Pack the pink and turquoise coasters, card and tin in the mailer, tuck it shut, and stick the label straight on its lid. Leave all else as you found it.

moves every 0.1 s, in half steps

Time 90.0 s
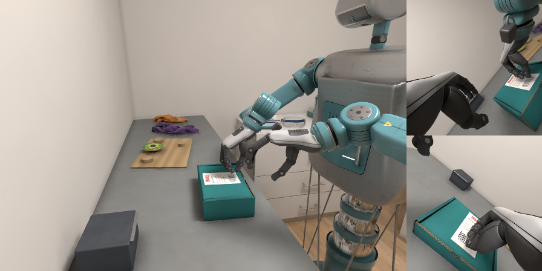C519 R522586419501600493400500491004t515538624i521556626m504557626e552564494 L533566377455588511586547479050t515486624i521421625m504421626e611543302

hold
hold
R495474521t500497500i500503500m500502500e491484519
R490448544t500492500i500508500m500508500e486472535
R479448571t500487500i500513500m500513500e492472557
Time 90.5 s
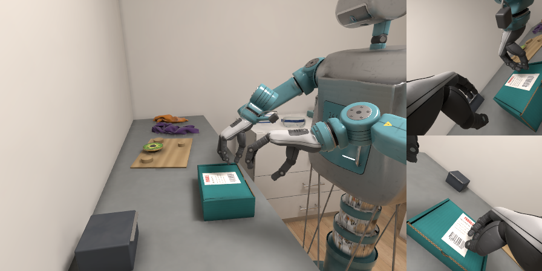C519 R520579425501600493400500491014t515533624i521561626m504561625e550561497 L533566377454588511586547479050t515486624i521421625m504421626e611543302

R474462587t500483500i500516500m500516500e503478576
R470468595t500484500i500516500m500515500e511478585
R468470596e517474586
R468472596
R468472596
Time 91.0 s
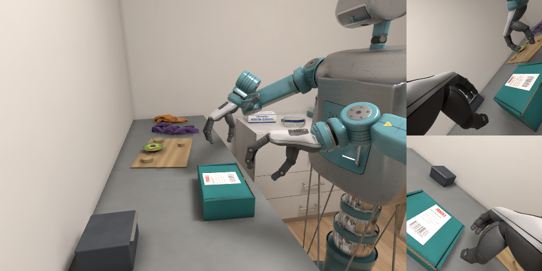C519 R512571451501600493400500491049t515515624i521579626m504579626e554554519 L533566377454588511586547479050t515486624i521421625m504421626e611543302

R468470596
R471472590
R481482556
R492494520
hold
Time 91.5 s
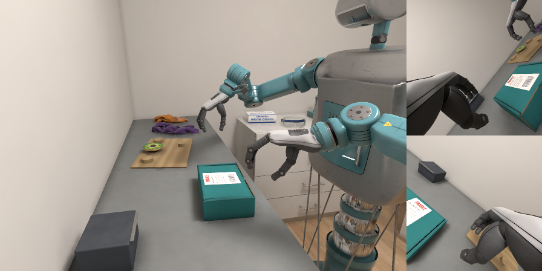C519 R507566466501600493400500491049t515515624i521579626m504579626e560548532 L533566377455588511586547479050t515486624i521421625m504421626e611543302

hold
hold
hold
hold
hold
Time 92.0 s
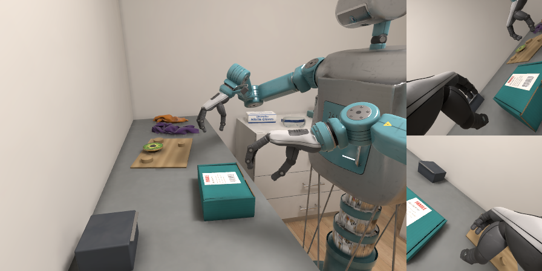C519 R507566466501600493400500491049t515515624i521579626m504579626e559548532 L533566377455588511586547479050t515486624i521421625m504421626e611543302

hold
hold
hold
hold
hold
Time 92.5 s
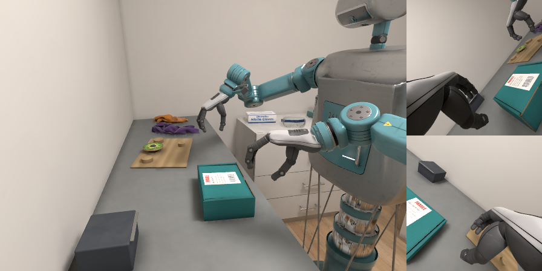C519 R507566466501600493400500491049t515515624i521579626m504579626e559548532 L533566377455588511586547479050t515486624i521421625m504421626e611543302

done
